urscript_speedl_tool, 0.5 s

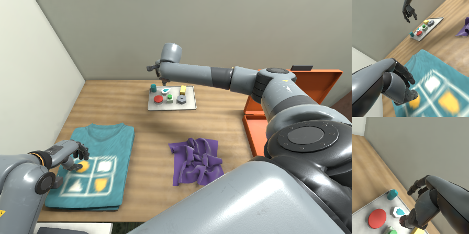R -70 526 619, -1 100 1, -34 -2 94, 35, tips 17 11 123, 27 82 125, 6 44 75, -13 40 66. L -328 528 190, 0 100 -2, -13 -2 -99, 14, tips 17 -31 124, 25 -62 125, 6 -62 125, -14 -63 121. Base. Camera 655, 0 81 58, 100 0 0

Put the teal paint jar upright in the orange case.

speedl(in_tool([0.063, 0.097, 0.035, -0.03, 0.01, -0.44]), a=5) # right
rq_move(161) # right
set_thumb([0.000, 0.000, 0.000]) # right
set_index([0.000, 0.000, 0.000]) # right
set_middle([0.000, 0.000, 0.000]) # right
set_ring([0.000, 0.000, 0.000]) # right
speedl(in_tool([0.000, 0.000, 0.000, 0.00, 0.00, 0.00]), a=5) # left
rq_move(217) # left
set_thumb([0.000, 0.000, 0.000]) # left
set_index([0.000, 0.000, 0.000]) # left
set_middle([0.000, 0.000, 0.000]) # left
set_ring([0.000, 0.000, 0.000]) # left
set_base([0.000, 0.000, 0.000])
